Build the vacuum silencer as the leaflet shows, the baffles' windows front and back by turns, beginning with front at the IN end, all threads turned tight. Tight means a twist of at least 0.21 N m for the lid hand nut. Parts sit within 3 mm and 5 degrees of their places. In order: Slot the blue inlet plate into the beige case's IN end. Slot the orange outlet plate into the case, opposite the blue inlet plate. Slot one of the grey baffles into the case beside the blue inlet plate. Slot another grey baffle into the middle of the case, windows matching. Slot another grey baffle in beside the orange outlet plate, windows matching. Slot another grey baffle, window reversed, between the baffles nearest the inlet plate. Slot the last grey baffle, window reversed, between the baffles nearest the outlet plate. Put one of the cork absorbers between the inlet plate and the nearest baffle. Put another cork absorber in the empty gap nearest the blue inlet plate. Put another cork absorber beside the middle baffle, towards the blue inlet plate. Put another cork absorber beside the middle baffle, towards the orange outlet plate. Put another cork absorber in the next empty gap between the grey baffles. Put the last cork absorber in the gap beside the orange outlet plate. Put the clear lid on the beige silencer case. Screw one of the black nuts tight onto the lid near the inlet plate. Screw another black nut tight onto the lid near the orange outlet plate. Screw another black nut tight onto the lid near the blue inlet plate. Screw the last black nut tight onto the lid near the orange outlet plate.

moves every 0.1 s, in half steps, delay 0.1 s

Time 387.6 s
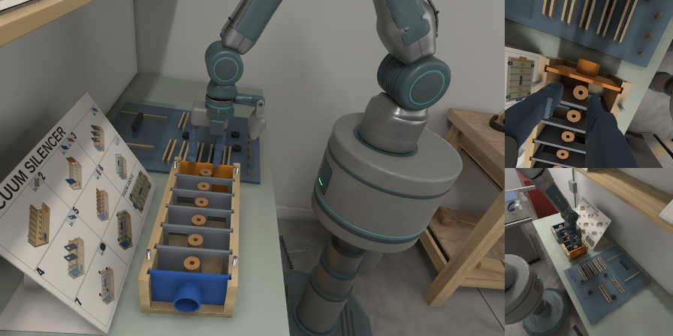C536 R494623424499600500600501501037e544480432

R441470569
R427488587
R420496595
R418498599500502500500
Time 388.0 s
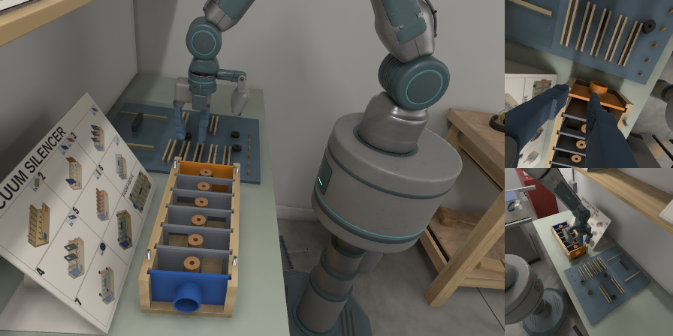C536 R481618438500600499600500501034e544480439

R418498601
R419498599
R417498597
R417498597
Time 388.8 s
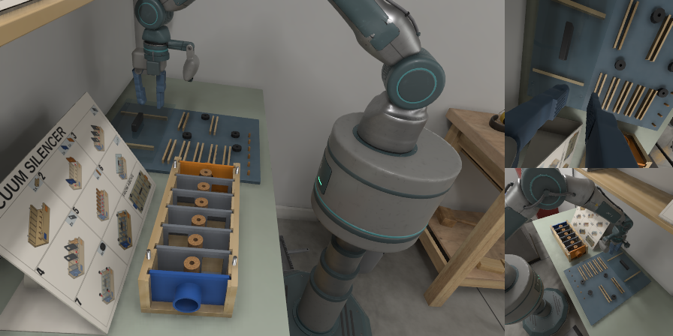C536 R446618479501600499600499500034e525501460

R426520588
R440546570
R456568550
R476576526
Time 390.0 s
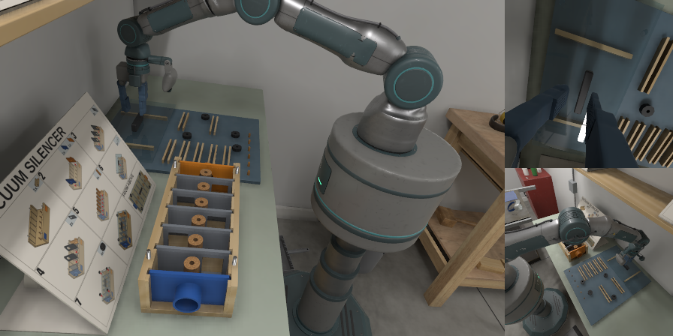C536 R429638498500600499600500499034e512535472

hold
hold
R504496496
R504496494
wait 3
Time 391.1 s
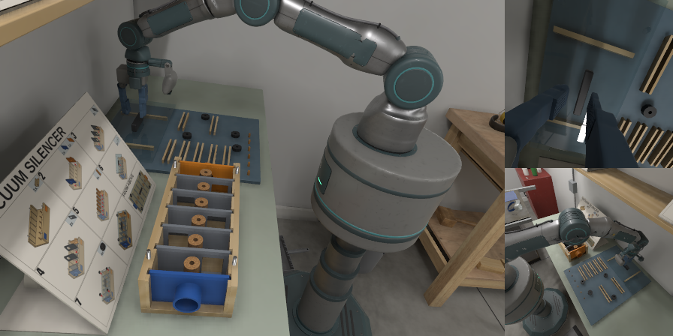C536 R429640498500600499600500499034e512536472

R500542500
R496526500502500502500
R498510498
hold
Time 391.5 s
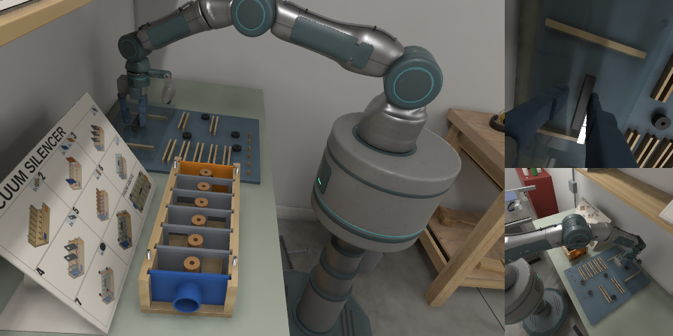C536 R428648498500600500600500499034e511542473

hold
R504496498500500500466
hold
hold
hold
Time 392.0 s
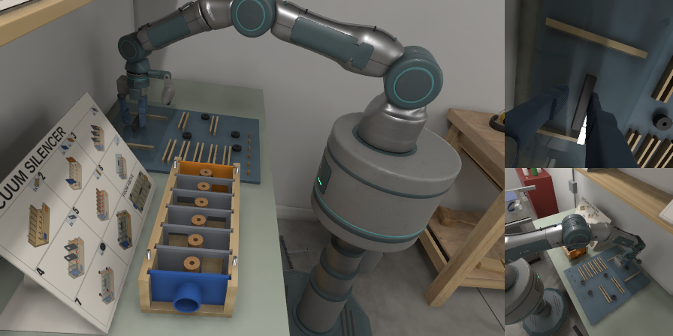C536 R428648498500600500600500499029e511542472

hold
hold
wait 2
R502484498
R502466498
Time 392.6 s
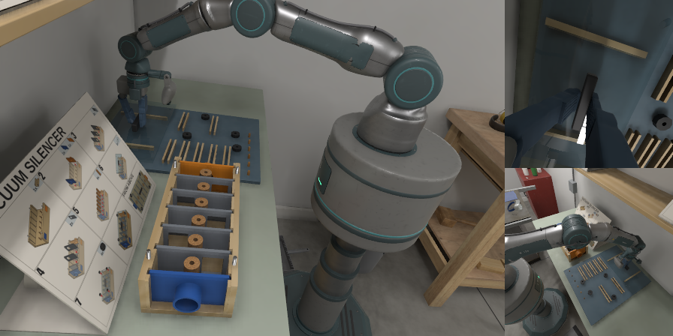C536 R428648498500600500600500499016e510542472

R502432498
R506402498
R518382498
R538382500
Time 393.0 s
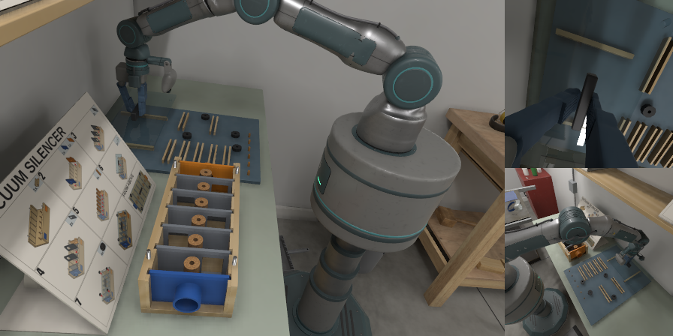C536 R428635498500600500600500499016e512534472

R568406500
R596436500
R618466494
R626482486
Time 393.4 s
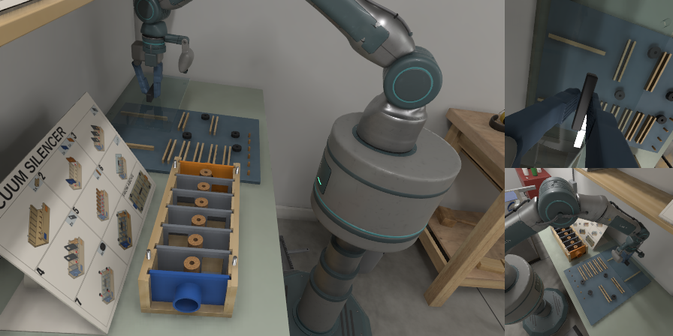C536 R443619498499600500600501499016e522511471

R626492462
R616492440
R600492414
R582492396
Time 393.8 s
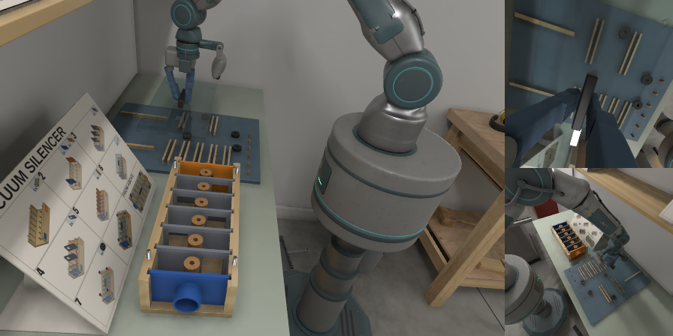C536 R468619490499600501600501499016e535492467

R566494384498498498500
R551494376
R540494372
R530494368
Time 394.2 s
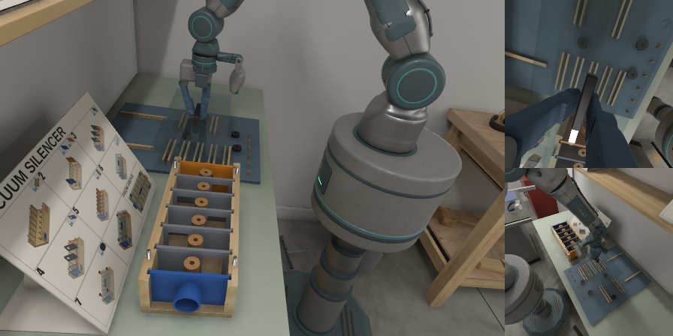C536 R481619466500600500600500499016e542482456

R524494366
R520494364
R518492366
R518494366498498500500
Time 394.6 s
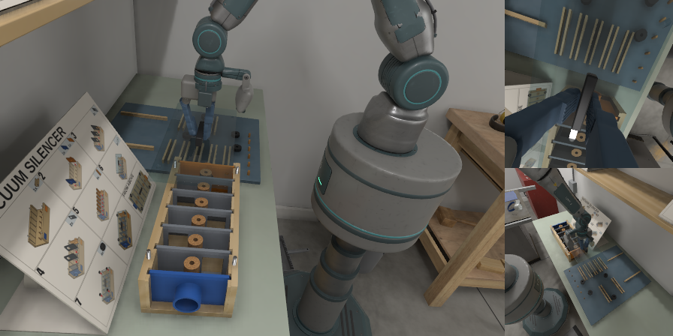C536 R486619439500600501600500499016e545479442

R518494366
R516494366
R517494366498498500500
R518494370
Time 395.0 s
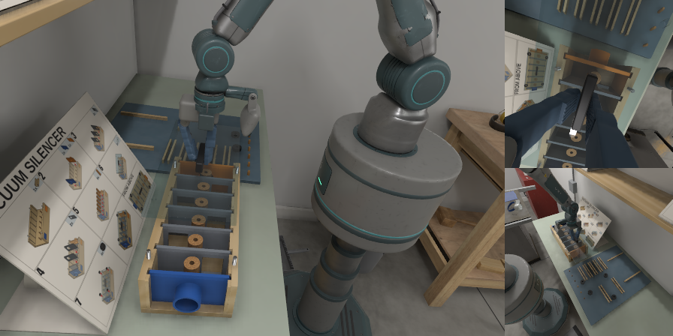C536 R489619412500600501600500500016e547479428

R517492384
R513492406
R509494438
R504496464
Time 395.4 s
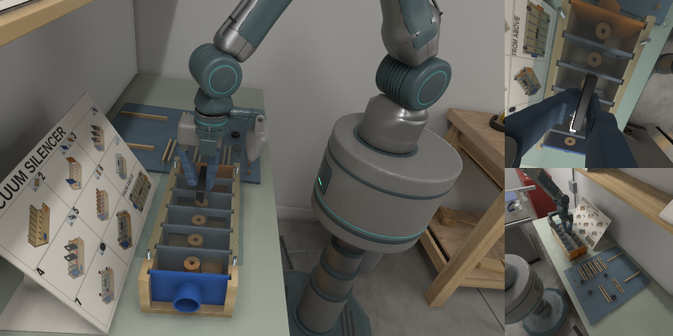C536 R492618390500600501600500500016e548481417

R500500486
R500504496
R502504500
R502502500
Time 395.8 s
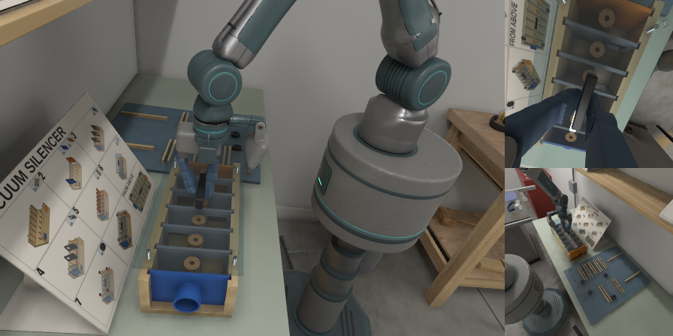C536 R492620387500600500600500500016e548482414

hold
hold
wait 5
R502494506
hold
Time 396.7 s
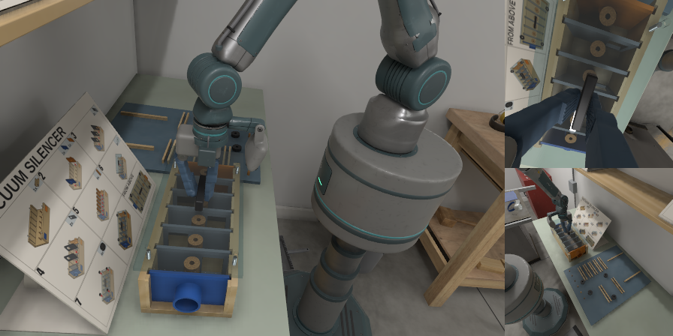C536 R492621387500600500600500500016e547483414

hold
hold
R502496502
R502500502
R502504504
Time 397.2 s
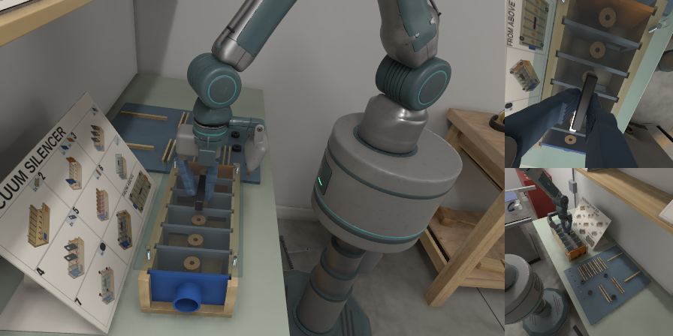C536 R492622387500600500600500500016e547483414

R502506502
R504512502
R504516502
R504516502
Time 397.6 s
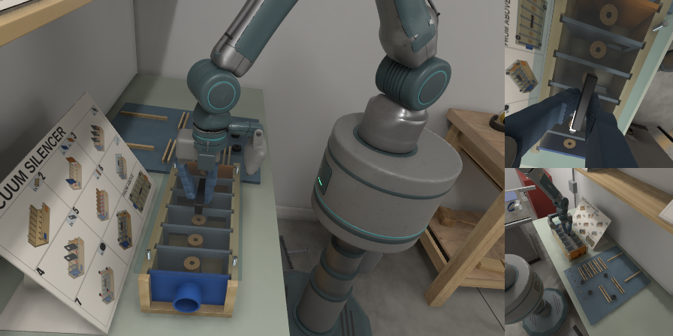C536 R492625387500600500600500500016e545485413

R502510502
hold
hold
R502500502500500500518
hold
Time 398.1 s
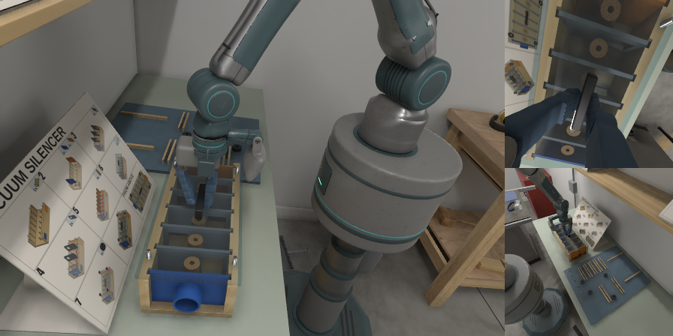C536 R492628387500600500600500500016e543487412

hold
hold
hold
hold
R504486502
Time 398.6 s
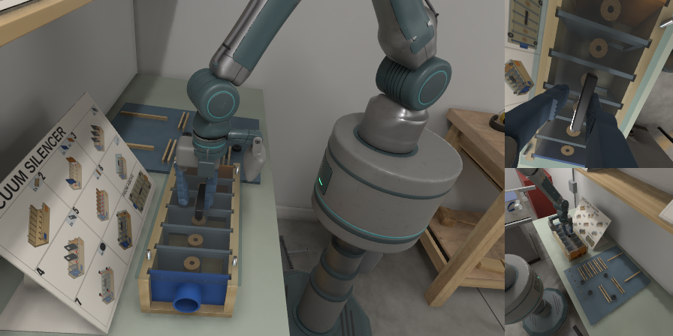C536 R492628387500600500600500500034e543487412

R508470502500500502510
R508440502
R508420506500502502500
R510420526500508500500
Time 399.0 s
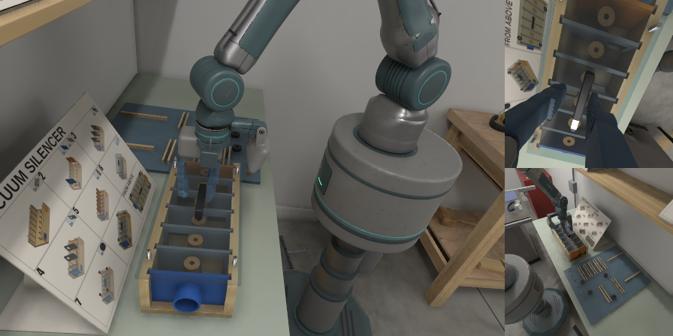C536 R493620387499600500600501500043e547483413

R514438550500516498500
R517464582500526498500
R523486607500536500500
R528496624500542500500
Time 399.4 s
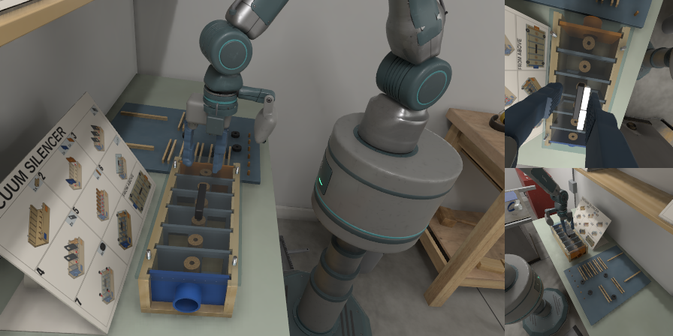C536 R496610399500600500599500486044e555475421

R530496631500544500500
R529498633500544500500
R528498634502544499500
R528498633502544499500
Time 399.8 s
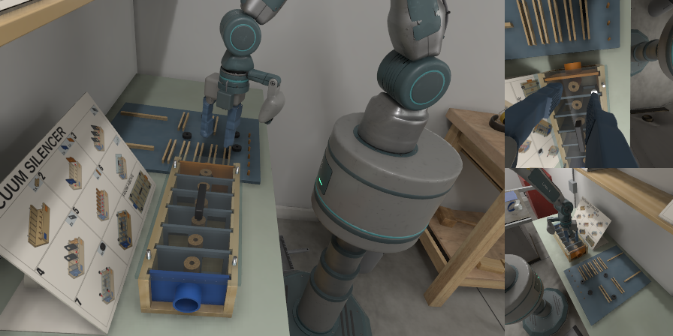C536 R501609426499600499590500456044e559470434

R528498632502544499500
R529498633503544501500
R529502633503544500500
R528512629503542500500
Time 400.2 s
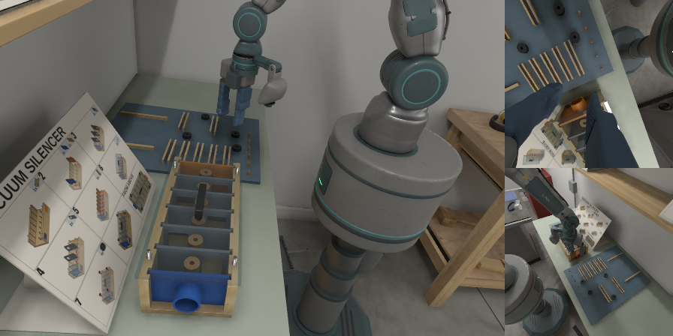C536 R507609453499600499572500431044e563468446

R527530624504540499500
R522558605504534498500
R517586579503526500500
R511610545503516499500
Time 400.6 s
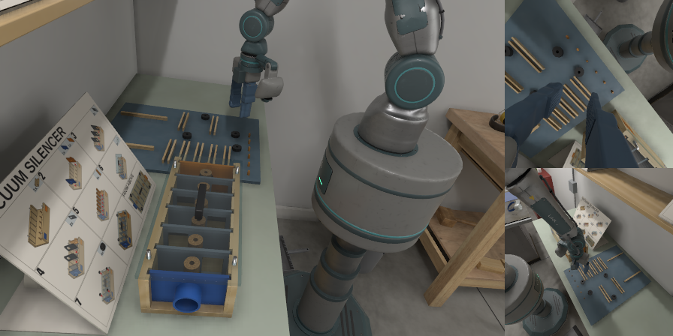C536 R512618476500600499551499414044e560471458

R506616522503508499500
R503602506
R503578499
R504548497
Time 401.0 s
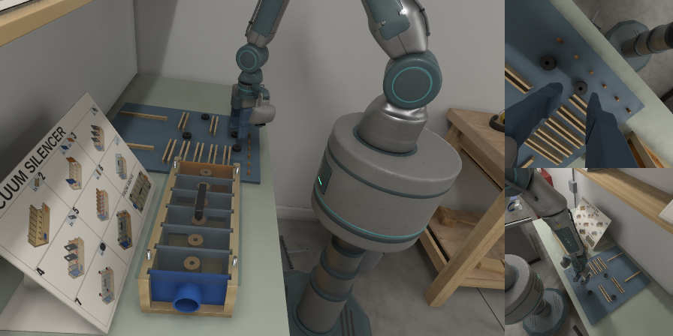C536 R513640481501600500546499411044e543484468

R501524498501500503500
R500508500
hold
hold
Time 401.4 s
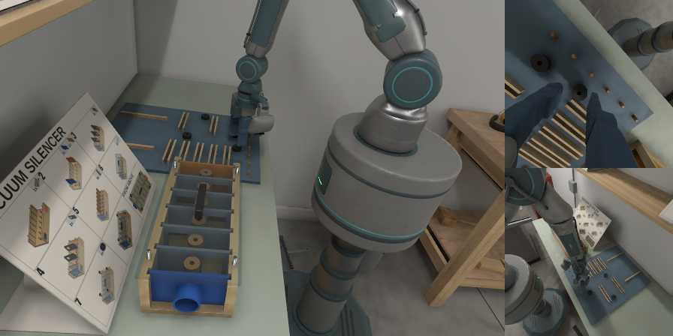C536 R513645481500600500546500411044e538489470

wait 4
R503498495
hold
hold
hold
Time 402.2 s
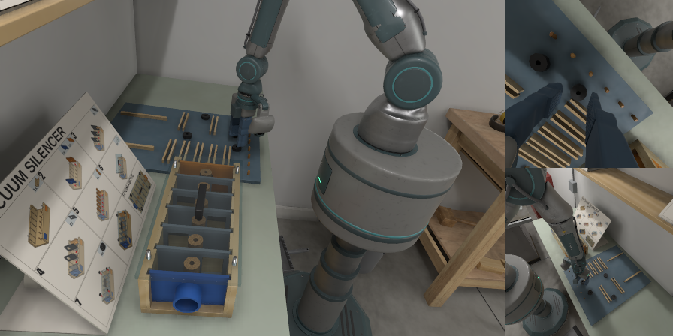C536 R513645480500600500546500411044e538489470

R498500499500510500500
R496504498500522500500
R495510497500536500500
R495514496500546500500
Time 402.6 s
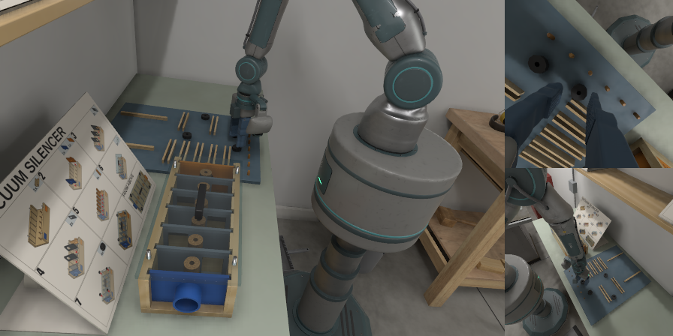C536 R512646480500600500540500408044e538490470

R497518497500542500500
R497522497500532500500
R498526502500518500500
R499526504500506502479
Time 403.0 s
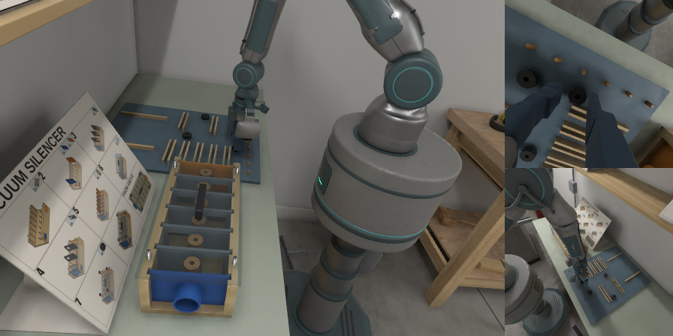C536 R511650480500600500512500401044e534494470

R504516504
hold
R502498498500500500500
hold
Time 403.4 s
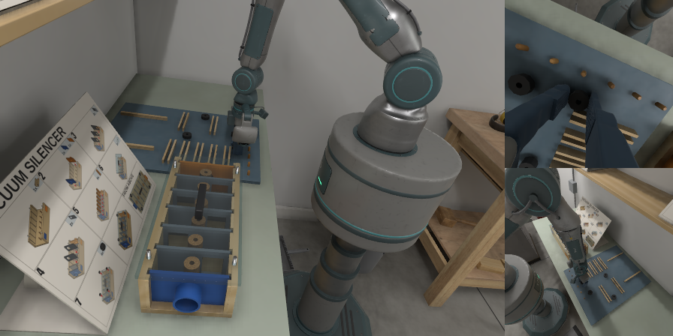C536 R511654481500600500509500400031e532497472

hold
hold
hold
R502484498
R502466498
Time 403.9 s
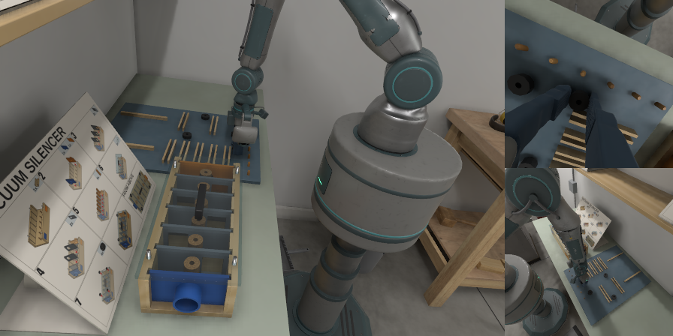C536 R511654480500600500509500400031e532497472

R502434498
R502406498
R501382494500496500500
R501374486500488498500
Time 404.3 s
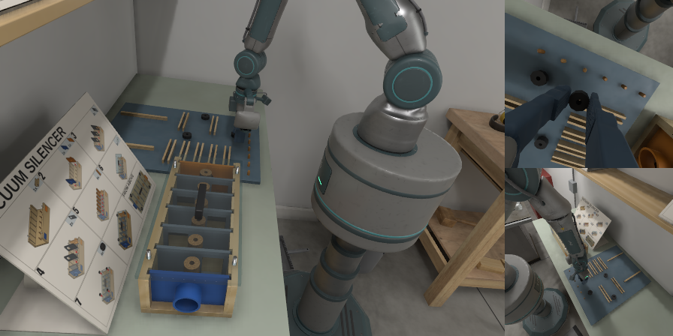C536 R511639480499600500509500400031e540487469

R500388462500470498500
R501412436500450498500
R499448406500430498500
R500474387500414500500
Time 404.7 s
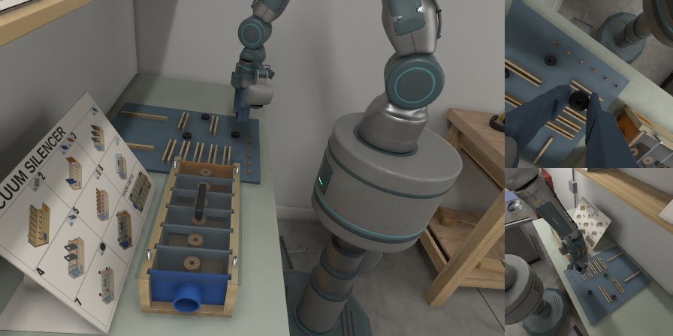C536 R511618471500600501535501406031e556473459

R500492378498404499500
R501496375498402499500
R500500374499402499500
R501500374497400500500
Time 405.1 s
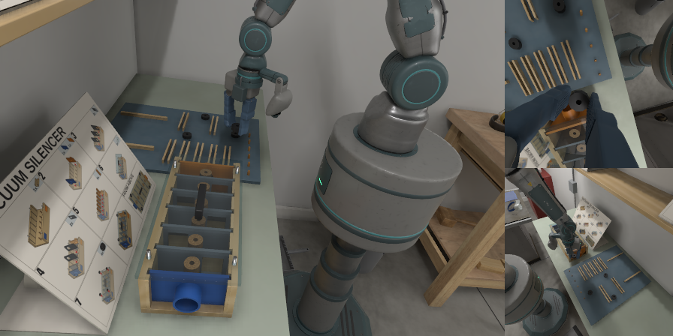C536 R510616447500600501586501448031e559470446

R500500374497400499500
R499498374498402499500
R501500375498402500500
R500500376498402500500
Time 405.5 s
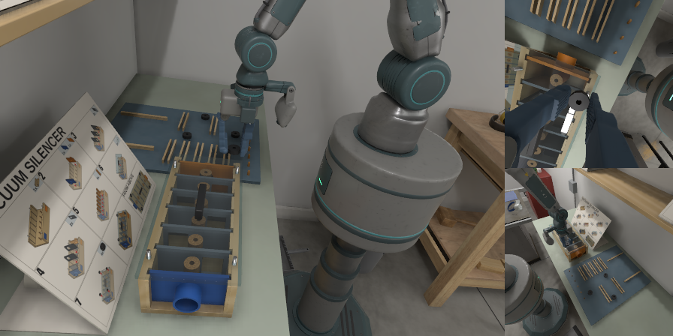C536 R510616421500600501599500516031e559471434

R502500376498402499500
R501498375498402499500
R501498376497400498500
R501498377497400500500
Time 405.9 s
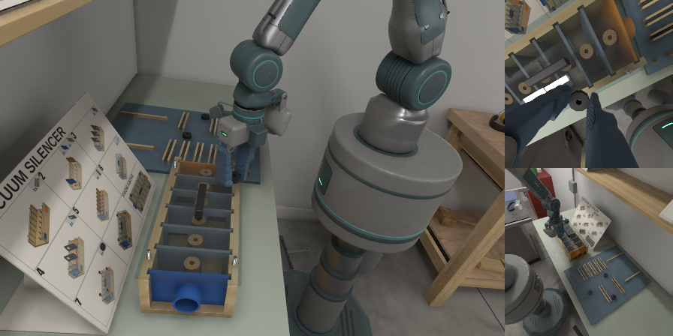C536 R509616396500600501565499576031e558473421

R500500378497402500500
R501500377497402499500
R500500380498406499500
R501502390498412500500
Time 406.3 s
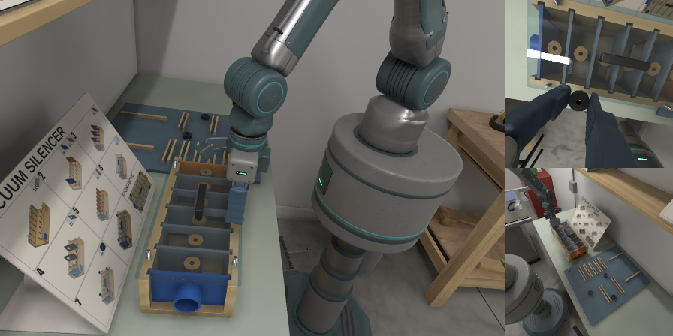C536 R509616371500600501500499600031e558478408

R503514416498432502500
R503528443498452501500
R502530471497476501500
R500524489498490499500
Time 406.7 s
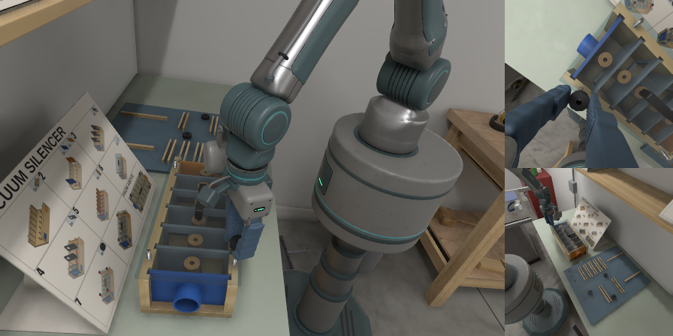C536 R509621355500600501458499591031e556484398

R503514499
R502508501
R502504501
R502500501
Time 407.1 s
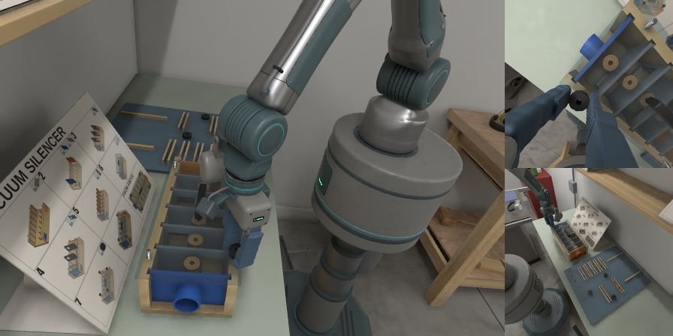C536 R509624355500600500456500590031e555487396

hold
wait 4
R504498504
R504496506
hold
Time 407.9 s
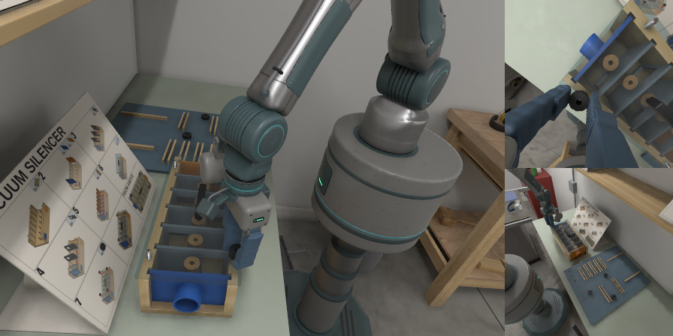C536 R509624355500600500456500590031e554487396

hold
R502498501
hold
R501502503
R498504504
R498504504
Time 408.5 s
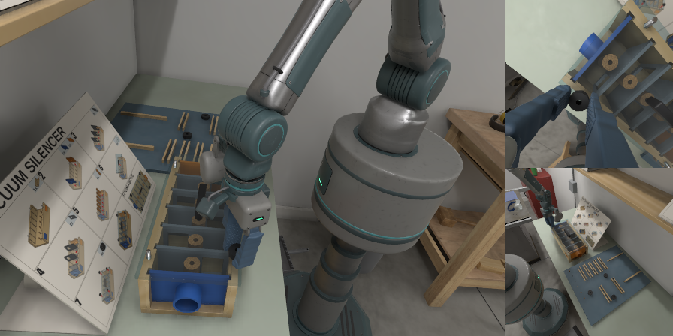C536 R509624355500600500456500590031e554487396

R501502503
R504504502
R504506502
R504508502
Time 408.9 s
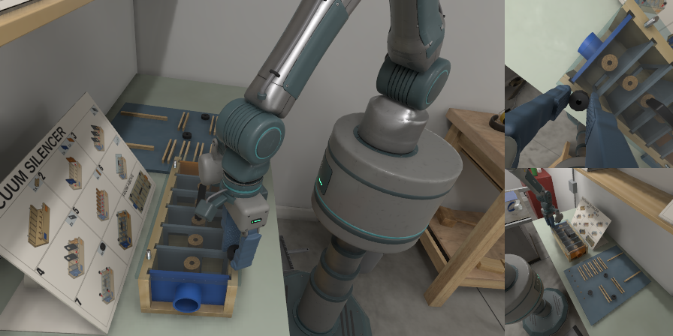C536 R508626355500600500456500590031e554488396

R502508501
hold
hold
R505498503499528502500
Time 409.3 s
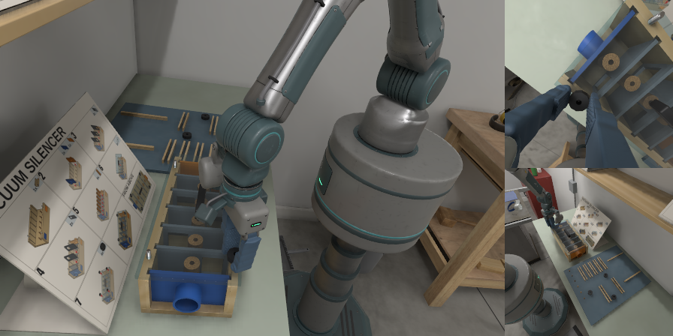C536 R508627355501600500456500590031e553489395

R509498504499558502500
R512498503499588502500
R516498502498608499500
R516498500498620500500
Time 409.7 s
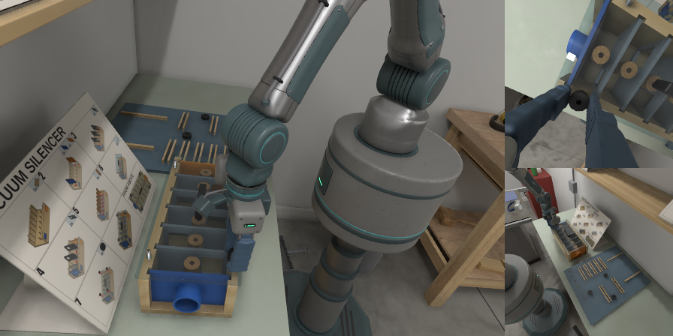C536 R510627356499600500491500600031e554488395

R516498496498622498500
R514498493497622499500
R513498490497622499500
R509498489497622500500
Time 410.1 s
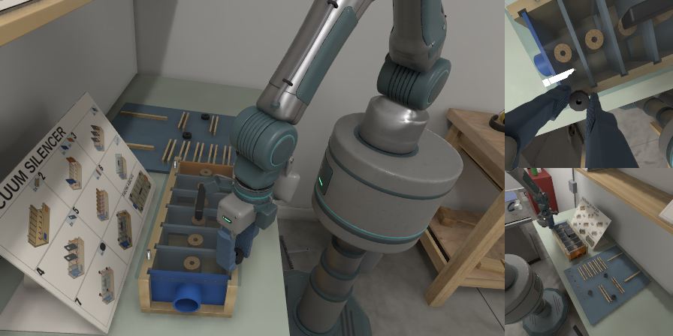C536 R513627355499600501570500571031e555487394

R506498487498622499500
R501498485496622499500
R498498486496622499500
R495498488498620500500
